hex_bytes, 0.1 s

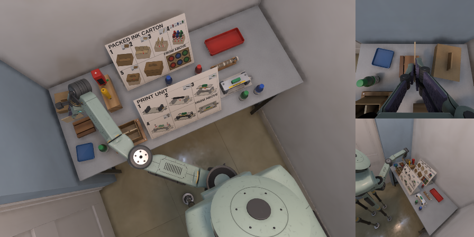R -501 1116 277, -46 87 -21, -41 0 91, 2. Base. Camera 1295, 0 97 22, 100 0 0

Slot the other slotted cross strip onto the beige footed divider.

7FE7ED7EC7E680282FFFF800800800
